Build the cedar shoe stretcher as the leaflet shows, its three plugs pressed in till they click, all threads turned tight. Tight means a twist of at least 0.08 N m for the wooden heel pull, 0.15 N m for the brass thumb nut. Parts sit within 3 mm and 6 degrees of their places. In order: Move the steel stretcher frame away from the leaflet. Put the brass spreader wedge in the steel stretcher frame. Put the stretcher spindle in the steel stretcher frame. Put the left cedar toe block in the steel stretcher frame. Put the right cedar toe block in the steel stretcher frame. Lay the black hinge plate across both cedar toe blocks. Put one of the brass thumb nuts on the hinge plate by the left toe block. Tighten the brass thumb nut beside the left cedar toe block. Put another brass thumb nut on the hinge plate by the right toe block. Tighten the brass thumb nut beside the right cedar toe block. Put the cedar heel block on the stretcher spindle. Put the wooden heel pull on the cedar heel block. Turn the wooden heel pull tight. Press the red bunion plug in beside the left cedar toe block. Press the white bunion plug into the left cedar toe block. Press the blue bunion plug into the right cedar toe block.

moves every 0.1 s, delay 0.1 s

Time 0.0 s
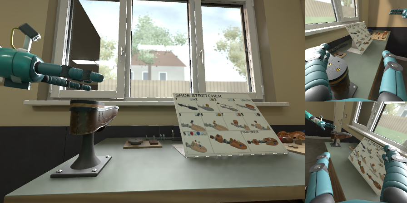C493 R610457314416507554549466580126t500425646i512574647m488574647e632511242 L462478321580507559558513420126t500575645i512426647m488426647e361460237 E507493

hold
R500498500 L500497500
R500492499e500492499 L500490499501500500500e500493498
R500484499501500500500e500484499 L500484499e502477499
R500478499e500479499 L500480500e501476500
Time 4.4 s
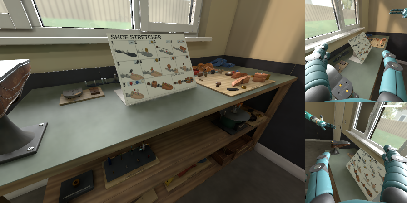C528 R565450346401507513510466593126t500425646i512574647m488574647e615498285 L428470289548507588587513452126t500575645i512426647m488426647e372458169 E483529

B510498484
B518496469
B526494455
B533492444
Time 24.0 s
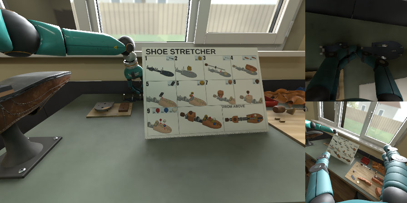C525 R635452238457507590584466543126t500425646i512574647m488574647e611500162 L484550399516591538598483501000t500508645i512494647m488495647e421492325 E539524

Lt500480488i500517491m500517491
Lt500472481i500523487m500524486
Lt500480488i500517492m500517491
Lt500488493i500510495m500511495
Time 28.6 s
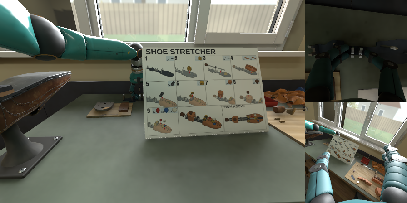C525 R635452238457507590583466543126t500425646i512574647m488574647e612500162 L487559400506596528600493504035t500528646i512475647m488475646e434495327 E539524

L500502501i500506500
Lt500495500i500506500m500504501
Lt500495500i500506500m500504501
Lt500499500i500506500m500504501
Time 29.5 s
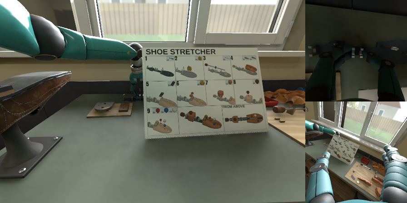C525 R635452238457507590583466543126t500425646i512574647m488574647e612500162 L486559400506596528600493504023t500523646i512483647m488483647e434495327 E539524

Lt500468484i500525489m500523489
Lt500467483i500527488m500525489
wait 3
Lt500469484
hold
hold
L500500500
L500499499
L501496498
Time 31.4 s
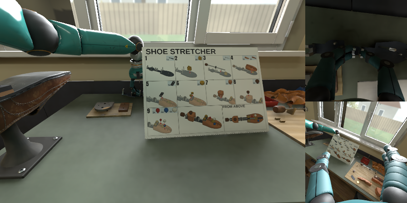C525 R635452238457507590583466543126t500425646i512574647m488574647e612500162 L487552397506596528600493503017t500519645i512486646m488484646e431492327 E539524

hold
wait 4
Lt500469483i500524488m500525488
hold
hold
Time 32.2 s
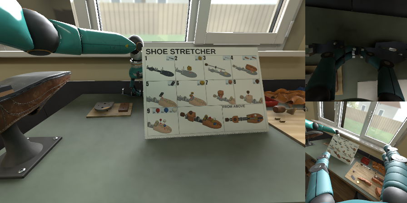C525 R635452238457507590583466543126t500425646i512574647m488574647e612500162 L486552397505596528600493503017t500519645i512486646m488484646e431492327 E539524

L498497498500500498500
L495495496500500497500
L492493495500499497500
L490492494500498496500
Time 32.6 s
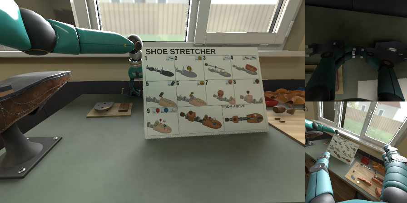C524 R637450239457507590584466543126t500425646i512574647m488574647e614499162 L487549397507596528600492504017t500519645i512486646m488484646e429489328 E539524

L489491493499499495500
L489491493499499496500
L489490493500499496500
L490491493500499496500
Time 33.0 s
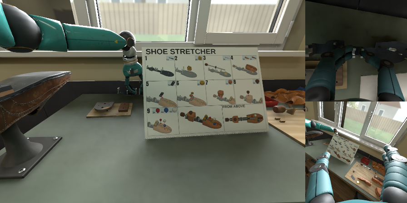C525 R635452238457507590583466543126t500425646i512574647m488574647e611500162 L481548393511596527599487506017t500519645i512486646m488484646e419489325 E539524

L491492495500499496500
L494494496500499497500
L497496498
hold
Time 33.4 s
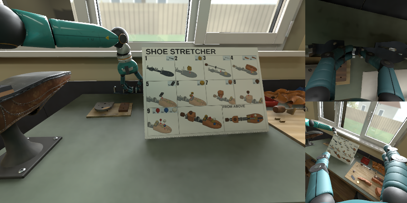C525 R635452238457507590583466543126t500425646i512574647m488574647e612500162 L477545391514595528598483507017t500519645i512486646m488484646e414488324 E539524

hold
hold
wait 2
L497493497500497498500
L494488493500493498500
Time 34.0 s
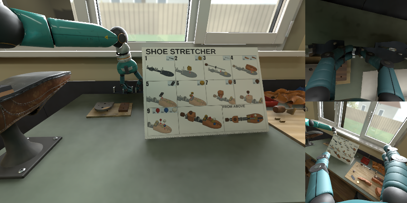C525 R635452238457507590584466543126t500425646i512574647m488574647e612500162 L477545391514595528598483508017t500519645i512486646m488484646e414487323 E539524

L490483490501488498500
L488482487501485499500
L488483486500485499500
L488487485499485499500
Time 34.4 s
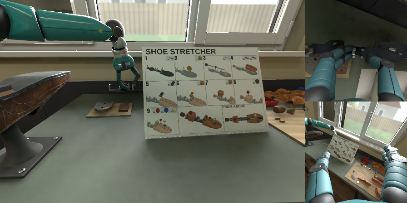C525 R635452238457507590583466543126t500425646i512574647m488574647e612500162 L472539387510595531595482526017t500519645i512486646m488484646e407483322 E539524

L488490484500484499500
L488493484500484499500
L488495483500484499500
L489497482500484499500e491498495
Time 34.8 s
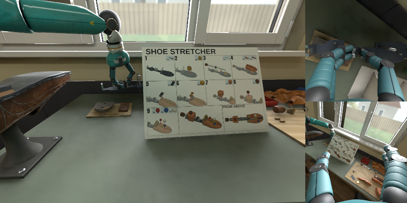C525 R635452238457507590583466543126t500425646i512574647m488574647e611500162 L467535380503595532586482548017t500519645i512486646m488484646e402479319 E539524

L489499481500484499500e492500495
L490502480500484499500e492497495
L491502479501484499500e492495495
L492502477500485499500e494497496
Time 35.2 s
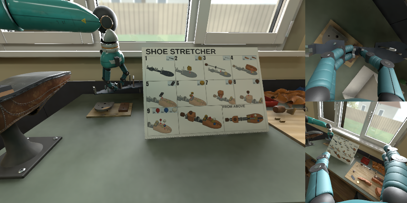C525 R635452238457507590583466543126t500425646i512574647m488574647e611500162 L462536371495595531572482567017t500519645i512486646m488484646e399478317 E539524

L493502476500485499500e494498496
L494502475501485500500e495497497
L496501472501485500500e497497498
L498500469500485499500e498499498
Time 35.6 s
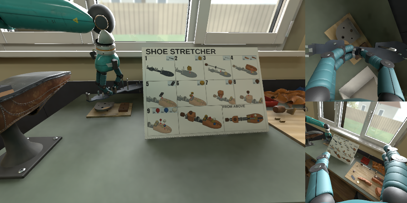C525 R635452238457507590584466543126t500425646i512574647m488574647e612500162 L459538361487595530554482582017t500519645i512486646m488484646e396478316 E539524

L500498467500485499500i500523489m500525487e498501498
L500497465500486499500e500501499
L501496461500487500500e500501500
L502495461500489500500e500502500
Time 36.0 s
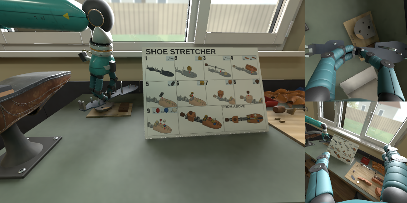C525 R635452238457507590584466543126t500425646i512574647m488574647e612501162 L458537346482595526535482592017t500519645i512486646m488484646e396478315 E539524

L502494466501492499500e502500500
L501496472501495500500e502495501
L500497480500497500500e501492501
L500496488e502492501
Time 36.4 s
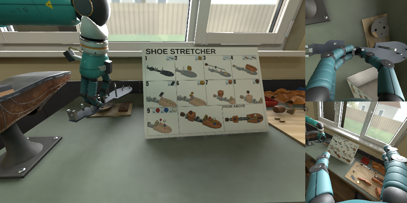C525 R635452238457507590583466543126t500425646i512574647m488574647e611500162 L458536332479595524525482595017t500519645i512486646m488484645e396477315 E539524

L500498494500499500500e501496501
Le502498501
L501497500
hold
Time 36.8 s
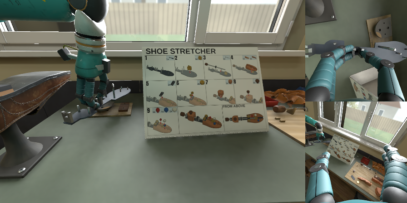C525 R635452238457507590583466543126t500425646i512574647m488574647e612500162 L458535329478595523524482595017t500519645i512486646m488484645e396476316 E539524

hold
hold
hold
L500499500502500500500
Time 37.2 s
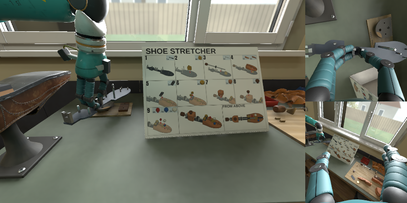C525 R635452238457507590583466543126t500425646i512574647m488574647e612500162 L458535329478595523524482596017t500519645i512486646m488484645e396476316 E539524

hold
hold
hold
L500498500
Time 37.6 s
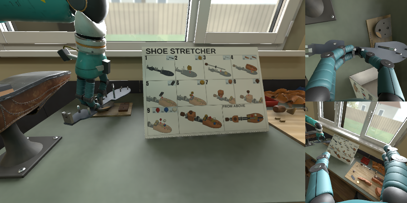C525 R635452238457507590583466543126t500425646i512574647m488574647e612500162 L458535329478595524524481595017t500519645i512486646m488484645e396476316 E539524

L501498501 B500499501
B500498502
L501499501501501500500 B500497503
L501498502 B500497504
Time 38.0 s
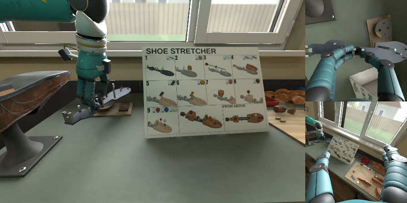C524 R637450239457507590583466543126t500425646i512574647m488574647e614498163 L461533331478595524524481595017t500519645i512486646m488484645e399474316 E539524

L502498503501501500500 B500497505
L502498504 B500496506
L501499504501501500500 B500495506
L502498504501502500500 B500494507
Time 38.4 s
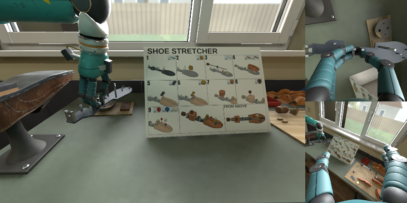C524 R637450239456507590583466543126t500425646i512574647m488574647e615498163 L461533332478595524525482595017t500519645i512486646m488484645e399475316 E539524

L503498505501502499500 B500493508
L503498506501502499500 B500493509
L502499506501502500500 B500493510
L503499506501502500500 B500492510
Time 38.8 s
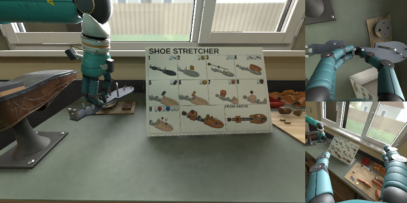C524 R635453242456507590583466543126t500425646i512574647m488574647e612501165 L459536337479595525528482594017t500519645i512486646m488484645e397478319 E539524

L503498507501502500500 B501491511
L504498507501502500500 B501491512
L504498508501502500500 B500490512
L504498508501503499500 B500489513
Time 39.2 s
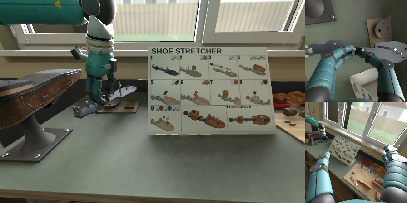C525 R633454241455507589583466544126t500425646i512574647m488574647e611502164 L458537338479595525530482594017t500519645i512486646m488484645e395480317 E539524

L504498507501503499500 B500489514
L505499508501503500500 B500489515
L505499510501503500500 B500488515
L504498510501503500500 B500487516
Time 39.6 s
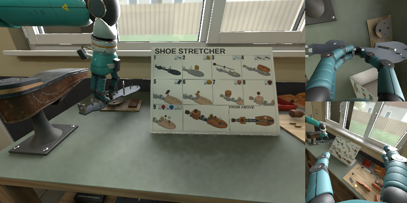C524 R633451240456507590583466544126t500425646i512574647m488574647e611499164 L461534342481595526535482592017t500519645i512486646m488484645e398477318 E539524

L505498509501503500500 B501487516
L506498510501503499500 B501487517
L507498511501504499500 B500486517
L506498511501504500500 B500486518
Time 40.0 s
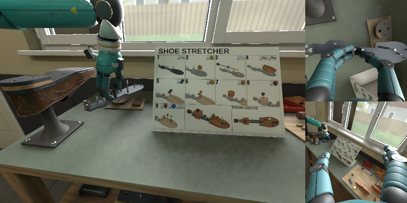C524 R635453241456507589583466544126t500425646i512574647m488574647e613501164 L465536347483595527539482590017t500519645i512486646m488484645e402480319 E539524

L507498509501504500500 B500485519
L507499511501503499500 B501485519
L508499511501504499500 B501485519
L508498512501504500500 B500484520
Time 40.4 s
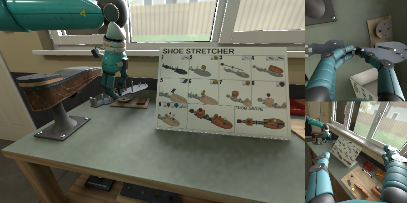C524 R633451243455507589583466544126t500425646i512574647m488574647e611499167 L465534353484595528544482588017t500519645i512486646m488484645e401480322 E539524

L508498511501504500500 B500484520
L508498510501504499500 B500484520
L508499511501504499500 B501484521
L508498512501504500500 B501483521
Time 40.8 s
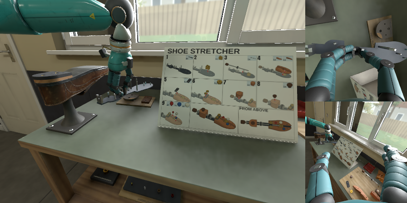C524 R635451241455507589582466545126t500425646i512574647m488574647e614500165 L471535356486595528549482585017t500519645i512486646m488484645e407482320 E539524

L509498512501504500500 B501483522
L510498511501504499500 B500483522
L509499511501504499500 B500483521
L510499511501504499500 B500483521
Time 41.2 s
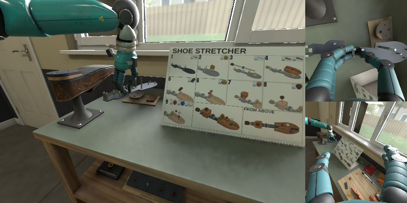C524 R634451242455507589583466544126t500425646i512574647m488574647e612499165 L474534363488595529555482582017t500519645i512486646m488484645e410483324 E539524

L511498511501504500500 B501483522
L510498511501505500500 B501482523
L511498511501505499500 B501482522
L511498510501504499500 B500483522
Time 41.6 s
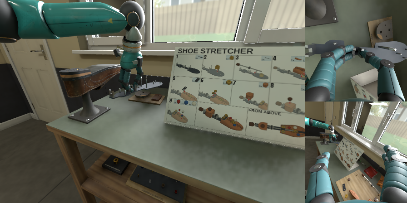C524 R635452241455507589583466545126t500425646i512574647m488574647e613500165 L479535367490595530560482578017t500519645i512486646m488484645e414485324 E539524

L510498510501504499500i500522490m500525488 B500483522
L510499510501504499500 B500483522
L512498510501504500500 B501483521
L512498510501505500500 B501483521
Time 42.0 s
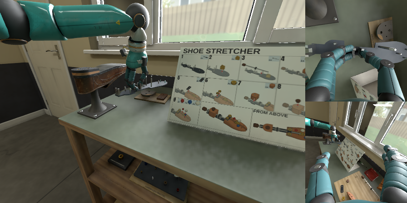C524 R634453240455507589583466545126t500425646i512574647m488574647e613501164 L483536370491595531564482574017t500519645i512486646m488484645e419487324 E539524

L511499510501505499500 B501483522
L511498509501504499500 B500483522
L511498508501504499500 B500483521
L511498508501504499500 B500483521
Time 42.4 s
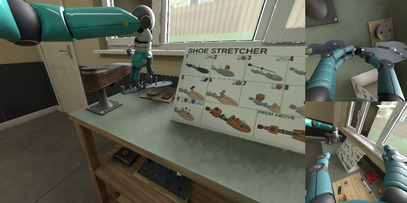C524 R636453239454507589582466545126t500425646i512574647m488574647e615502163 L489537373493595531569482570017t500519645i512486646m488484645e425488324 E539524

L512499508501504499500 B501484521
L512499509501504500500 B501484520
L511498508501504500500 B500484519
L511498507501504499500 B500484519
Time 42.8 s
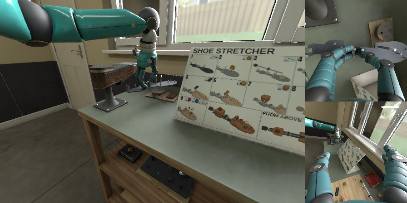C524 R634452238456507590583466543126t500425646i512574647m488574647e611500161 L495535378496595532575482564017t500519645i512486646m488484645e430486328 E539524

L510498506501503499500 B500485519
L511498507501503499500 B501486519
L511499507500504499500 B501486518
L510498507500504499500 B500486518
